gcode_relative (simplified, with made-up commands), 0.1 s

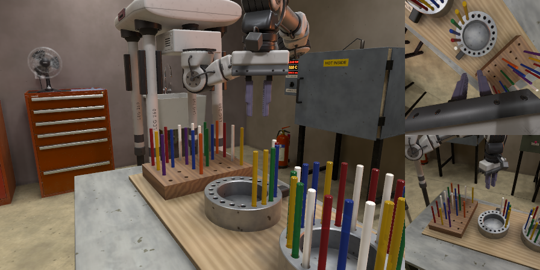R 734 -112 203, 0 -1 -100, -54 -84 0, 22. Base. Camera 1190 -480 289, -86 45 -23, 46 89 -2

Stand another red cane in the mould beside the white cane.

G91 G1 X-21.7 Y3.8 Z-1.9 A0.0 B0.4 C1.6 S22.3
